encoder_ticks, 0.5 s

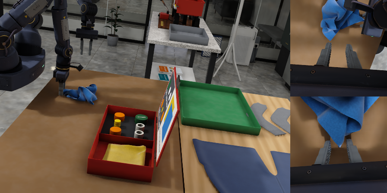R joints -44 60 -15 123 -19 11 49, 306 -23 838, 0 -1 -100, 8 -100 1, 33. L joints 6 25 28 115 -25 44 -43, 396 80 1032, 5 -26 -97, -99 -17 0, 30. Torso joints 587. Base. Camera 733 -1647 1573, 0 92 -39, 99 6 13
1548,2728,1877,3442,1836,2176,2607,33,2112,2329,2362,3362,1765,2551,1562,30,587,0,0,2048

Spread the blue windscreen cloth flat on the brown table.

1550,2734,1875,3444,1835,2162,2606,33,2112,2329,2362,3362,1766,2551,1561,30,587,0,0,2048
